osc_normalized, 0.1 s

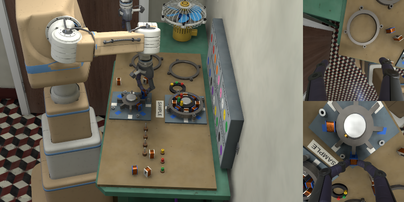R 352 -43 884, 0 0 -100, -49 87 0, 14, tips 0 -15 145, 0 15 146. L 336 271 987, 0 0 -100, 0 -100 0, 126, tips 0 75 146, 0 -74 147. Base. Camera -11 -1385 2049, 21 72 -66, 97 -26 3

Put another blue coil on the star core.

[-0.009, -0.002, -0.001, -0.001, 0.011, 0.000, 0.99, 0.000, 0.000, 0.000, 0.000, 0.000, 0.000, 0.000, 0.000, 0.000, 0.000, 0.000, 0.000, -1.00, 0.000, 0.000, 0.000, 0.000, 0.000, 0.000, 0.000, 0.000, 0.000]
